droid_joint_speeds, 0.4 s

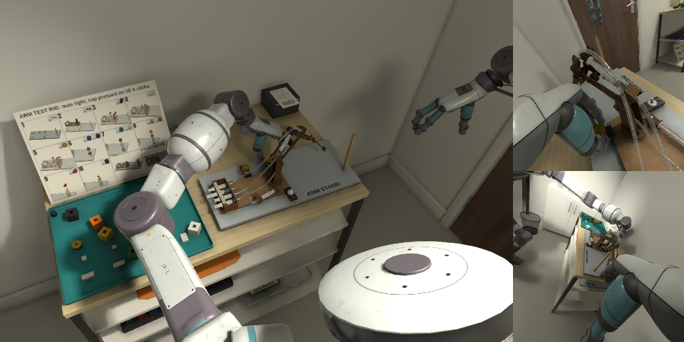R joints -22 127 52 65 149 -82 -83, 805 -450 221, 0 1 -100, 9 100 1, 119, tips 21 -14 152, 30 130 154, 6 130 155. L joints 114 31 -72 70 106 -74 -36, 866 72 61, -18 -5 -98, -29 96 1, 22, tips 25 -33 153, 33 -75 154, 9 -74 153. Torso joints 292. Base. Camera -36 240 1015, 66 -9 -75, -10 -99 4

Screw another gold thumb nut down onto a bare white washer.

[0.00, 0.00, 0.00, -0.01, 0.00, 0.00, -0.01, 0.00, 0.000, 0.000, 0.000, 0.000, 0.000, 0.000, 0.000, 0.000, 0.000, 0.08, 0.32, -0.25, 0.67, -0.80, 0.64, 1.85, 0.81, -0.001, 0.003, 0.002, 0.001, -0.007, 0.001, 0.000, -0.004, 0.000, -0.001, 0.000, 0.000, 0.000]
